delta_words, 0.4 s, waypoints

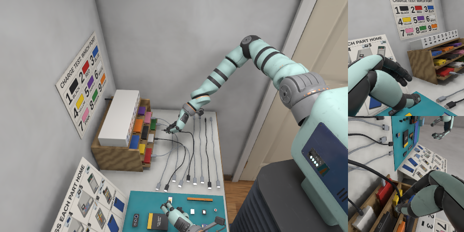R -22 737 644, -75 65 12, -15 0 -99, 0, tips 12 32 105, 13 49 106, 6 37 57. L 2 733 297, -17 69 70, 84 47 -26, 26, tips 13 -20 104, 18 -58 105, 4 -58 105. Base. Camera 875, 0 71 70, 100 0 0

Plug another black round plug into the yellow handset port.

R left 37 down 20 near 56 ccw 7t500508498i501493498m500500499 L right 0 open 1t500500500i500500500m500500500 B500500500
